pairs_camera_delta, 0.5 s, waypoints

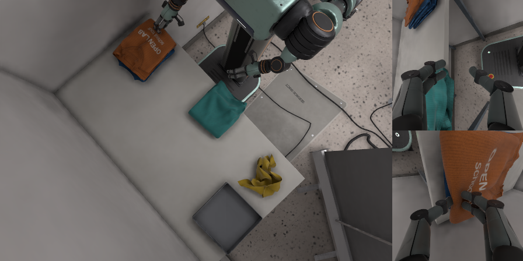R -168 -482 1306, -49 37 79, -55 57 -61, 13, tips 0 -15 145, 12 14 146, -12 15 146. L 179 -279 1314, -74 0 68, 61 -42 67, 43, tips 0 31 146, 12 -30 147, -12 -30 146. Base. Camera 1322, 0 -10 -99

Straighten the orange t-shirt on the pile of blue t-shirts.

R: position x=+9 y=-9 z=-7 grip=+23 thumb thumb_x=+0 thumb_y=-11 thumb_z=+1 index index_x=+0 index_y=+11 index_z=+1 middle middle_x=+0 middle_y=+11 middle_z=+1 | L: position x=+0 y=+0 z=+0 grip=+1 thumb thumb_x=+0 thumb_y=+0 thumb_z=+0 index index_x=+0 index_y=+0 index_z=+0 middle middle_x=+0 middle_y=-1 middle_z=+1 | base forward=+0 left=+0 turn_left=+0.0
